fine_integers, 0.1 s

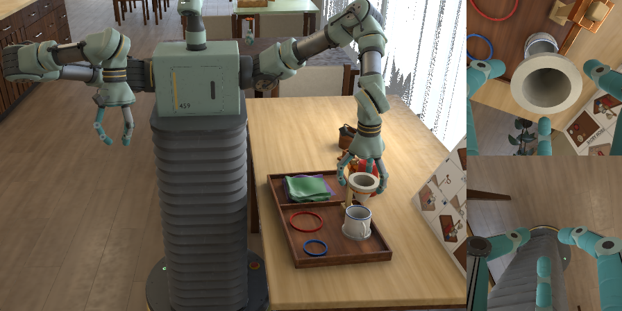R 423 -190 339, 25 0 -97, -70 -70 -18, 38, tips 0 -27 147, 23 13 146, -23 13 147. L 432 466 197, -5 4 -100, -87 49 6, 97, tips 0 57 146, 49 -28 146, -49 -28 146. Base. Camera 1552 88 883, -88 1 -47, 3 100 -2
42331,-19003,33939,-27827,11786,-3505,3757,0,-2697,14696,2293,1345,14646,-2335,1316,14654,43193,46560,19722,15683,-26913,-895,9726,0,5700,14644,4910,-2835,14628,-4882,-2785,14624,0,0,0

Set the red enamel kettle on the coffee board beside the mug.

42329,-18993,33944,-27827,11787,-3507,3789,0,-2687,14696,2322,1348,14707,-2390,1373,14676,42822,46788,24251,14361,-27620,-783,9799,0,5680,14645,4974,-2826,14633,-4948,-2779,14625,0,1,-1
